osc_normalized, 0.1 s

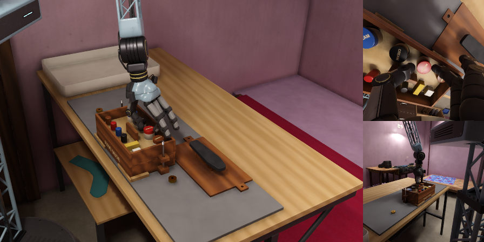R 534 203 121, 16 -4 -99, 94 -29 16, 40, tips 0 -33 176, 30 95 176, 0 30 178, -30 96 176. Camera 889 -1025 891, -16 85 -51, 98 20 2

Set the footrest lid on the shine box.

[0.000, 0.001, 0.003, 0.000, 0.000, 0.000, 0.47, 0.000, 0.000, 0.000, 0.000, 0.000, 0.000, 0.000, 0.000, 0.000, 0.000, 0.000, 0.000]
